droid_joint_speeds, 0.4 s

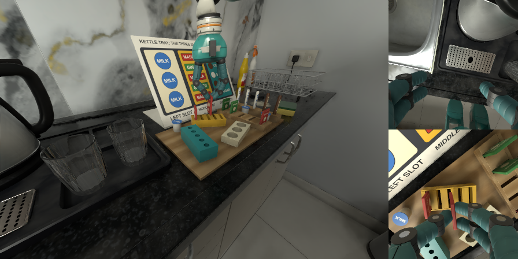R joints 83 77 -73 100 -86 87 -16, 460 -335 109, -4 -6 -100, -54 -84 7, 1, tips 0 -8 146, 12 9 147, -12 10 146. L joints 133 72 -114 114 -63 72 -23, 411 208 219, 1 -1 -100, 19 -98 1, 70, tips 0 44 146, 12 -42 147, -12 -42 147. Torso joints 476. Base. Head -38 30. Camera 180 -55 213, 68 -53 -50, -62 -79 0

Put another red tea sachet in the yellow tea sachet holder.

[0.00, -0.03, -0.01, -0.02, -0.01, 0.00, -0.04, 1.00, 0.000, 0.000, 0.000, 0.000, 0.000, 0.000, 0.000, 0.000, 0.000, 0.00, 0.00, 0.00, 0.00, 0.00, 0.00, 0.00, 0.44, 0.000, 0.000, 0.000, 0.000, 0.000, 0.000, 0.000, 0.000, 0.000, 0.000, 0.000, 0.000, 0.000, 0.00, 0.00]
